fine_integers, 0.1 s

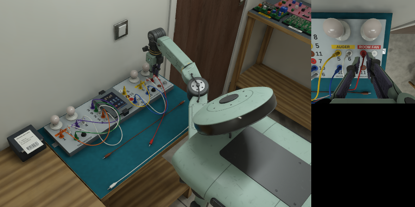R 803 -345 946, 4 0 -100, 1 -100 0, 18. Base. Camera -166 676 2112, 48 -52 -70, -70 -71 5
80311,-34505,94564,-31387,-85,-635,1795,0,0,0

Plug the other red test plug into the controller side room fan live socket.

79126,-34228,98164,-31378,-495,-635,1795,-6,-2,0
